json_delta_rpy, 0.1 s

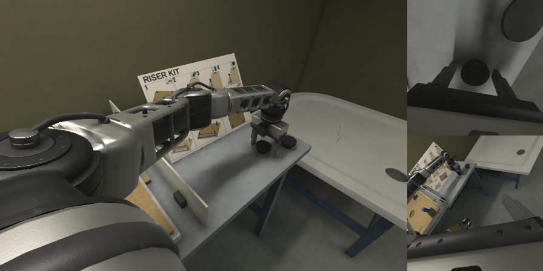R 296 -258 1137, 52 62 -58, 63 -74 -22, 110. L 590 317 780, 1 0 -100, 0 -100 0, 76. Base. Head 50 38. Camera 95 66 1233, 51 60 -62, 77 -64 0

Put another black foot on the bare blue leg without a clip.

{"left": {"grip": 0.33}}
